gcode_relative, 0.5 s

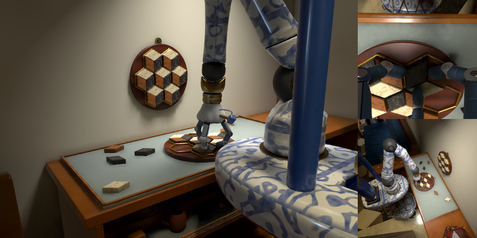R 345 24 40, 3 3 -100, 50 87 5, 39, tips 0 -28 132, 23 14 132, -23 14 132. Base. Camera -343 622 374, 79 -55 -25, -58 -82 -3

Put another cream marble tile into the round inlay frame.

G91 G1 X0.1 Y0.2 Z13.7 A0.0 B0.0 C0.0 S47.0
M100 (thumb) 0.0 -1.9 -0.1
M100 (index) 2.6 1.7 0.0
M100 (middle) -3.6 1.6 0.0
